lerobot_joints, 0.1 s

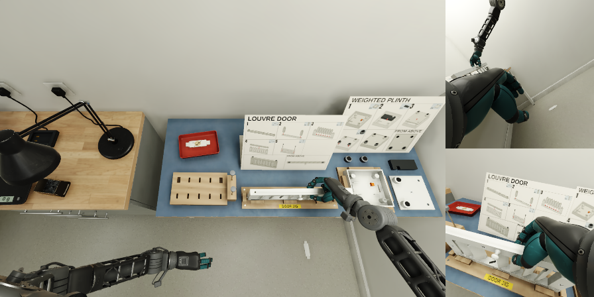R joints 3 61 -36 98 82 -27 -2, 446 -283 968, -10 42 -90, 97 26 1, 21, tips 15 28 124, 23 64 125, 6 63 125, -10 43 56. L joints -17 31 -60 66 -15 36 8, 72 65 748, 13 -48 -87, -23 84 -50, 42, tips 14 -18 124, 24 -75 125, 6 -75 125, -10 -40 67. Torso joints 593. Base. Head 16 67. Camera 216 16 1732, 38 11 -92, 27 -96 0
{"right_j1.pos": 3.0, "right_j2.pos": 60.6, "right_j3.pos": -35.7, "right_j4.pos": 98.0, "right_j5.pos": 82.2, "right_j6.pos": -27.0, "right_j7.pos": -1.6, "right_grip.pos": 21, "right_thumb_x.pos": 15.0, "right_thumb_y.pos": 28.0, "right_thumb_z.pos": 124.3, "right_index_x.pos": 23.5, "right_index_y.pos": 63.5, "right_index_z.pos": 125.2, "right_middle_x.pos": 6.4, "right_middle_y.pos": 63.4, "right_middle_z.pos": 125.5, "right_ring_x.pos": -10.0, "right_ring_y.pos": 42.6, "right_ring_z.pos": 56.1, "left_j1.pos": -16.6, "left_j2.pos": 30.9, "left_j3.pos": -60.3, "left_j4.pos": 66.2, "left_j5.pos": -15.1, "left_j6.pos": 35.8, "left_j7.pos": 8.2, "left_grip.pos": 44, "left_thumb_x.pos": 14.4, "left_thumb_y.pos": -18.3, "left_thumb_z.pos": 124.3, "left_index_x.pos": 24.0, "left_index_y.pos": -75.0, "left_index_z.pos": 125.3, "left_middle_x.pos": 6.0, "left_middle_y.pos": -75.2, "left_middle_z.pos": 125.5, "left_ring_x.pos": -9.8, "left_ring_y.pos": -40.2, "left_ring_z.pos": 66.5, "t1.pos": 592.5, "forward.pos": 0.0, "left.pos": 0.0, "turn_left.pos": 0.0, "pan.pos": 15.6, "tilt.pos": 67.0}

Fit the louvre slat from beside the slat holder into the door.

{"right_j1.pos": 4.0, "right_j2.pos": 61.7, "right_j3.pos": -36.8, "right_j4.pos": 98.4, "right_j5.pos": 82.8, "right_j6.pos": -26.6, "right_j7.pos": -1.1, "right_grip.pos": 5, "right_thumb_x.pos": 16.0, "right_thumb_y.pos": 38.0, "right_thumb_z.pos": 122.2, "right_index_x.pos": 23.6, "right_index_y.pos": 60.3, "right_index_z.pos": 124.3, "right_middle_x.pos": 6.4, "right_middle_y.pos": 58.4, "right_middle_z.pos": 123.5, "right_ring_x.pos": -9.9, "right_ring_y.pos": 41.9, "right_ring_z.pos": 55.9, "left_j1.pos": -16.5, "left_j2.pos": 30.7, "left_j3.pos": -60.3, "left_j4.pos": 65.8, "left_j5.pos": -15.1, "left_j6.pos": 36.0, "left_j7.pos": 8.2, "left_grip.pos": 43, "left_thumb_x.pos": 14.5, "left_thumb_y.pos": -18.3, "left_thumb_z.pos": 124.3, "left_index_x.pos": 24.0, "left_index_y.pos": -75.0, "left_index_z.pos": 125.2, "left_middle_x.pos": 5.8, "left_middle_y.pos": -75.0, "left_middle_z.pos": 125.5, "left_ring_x.pos": -9.8, "left_ring_y.pos": -40.2, "left_ring_z.pos": 66.6, "t1.pos": 593.6, "forward.pos": 0.0, "left.pos": 0.1, "turn_left.pos": 0.0, "pan.pos": 15.6, "tilt.pos": 67.0}
